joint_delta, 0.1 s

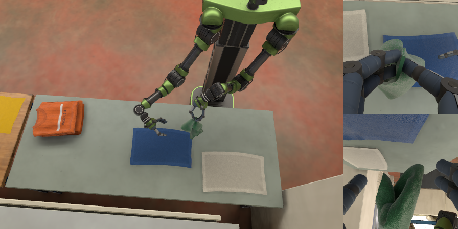R joints 45 38 48 68 -90 143, 580 -463 972, 1 79 -61, -98 -10 -14, 89, tips 0 -54 145, 12 52 147, -12 52 146. L joints -46 34 99 15 -75 116, 578 -261 1187, 65 -18 -74, -16 -98 9, 0, tips 0 7 142, 12 -7 144, -12 -10 145. Torso joints 693. Base. Camera 1185 -385 2599, -40 -2 -91, -8 100 2

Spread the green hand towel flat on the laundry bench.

R500500500500500500501t500500500i500500500m500500500 Lt500483491i500512494m500516493 B500500500
